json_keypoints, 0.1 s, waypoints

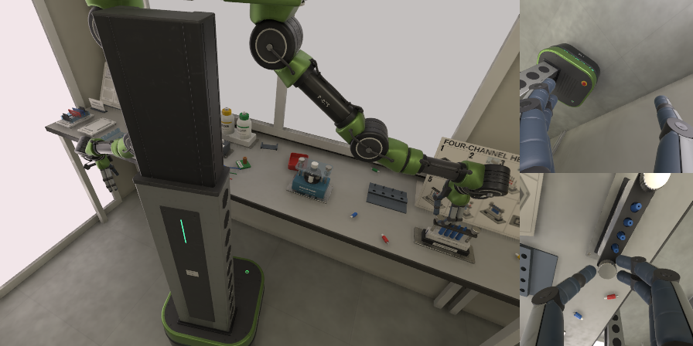R 71 -836 974, 0 0 -100, -97 -25 0, 26, tips 0 -22 145, 12 21 147, -12 21 147. L 195 547 765, -4 -24 -97, 87 47 -15, 126, tips 0 75 145, 12 -74 147, -12 -74 147. Base. Camera -686 -319 1663, 77 13 -63, 19 -98 4
{"right": {"points": [71.4, -835.3, 1094.1, 93.7, -829.8, 974.1, 48.9, -841.4, 974.2], "thumb": [0.0, -22.4, 145.4], "index": [11.5, 21.0, 146.6], "middle": [-11.5, 21.0, 146.6]}, "left": {"points": [199.3, 576.3, 881.4, 258.1, 582.1, 754.0, 131.4, 512.9, 776.0], "thumb": [0.0, 75.2, 145.4], "index": [11.5, -74.1, 146.5], "middle": [-11.5, -74.1, 146.5]}, "base": [0.0, 0.0, 0.000]}

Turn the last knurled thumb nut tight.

{"right": {"points": [70.7, -835.5, 1094.2, 93.0, -828.5, 974.2, 48.7, -842.3, 974.2], "thumb": [0.0, -21.6, 145.6], "index": [11.5, 21.3, 146.5], "middle": [-11.5, 20.8, 146.6]}, "left": {"points": [199.6, 576.9, 881.0, 258.4, 582.7, 753.5, 131.6, 513.4, 775.6]}, "base": [-0.4, -0.3, 0.000]}
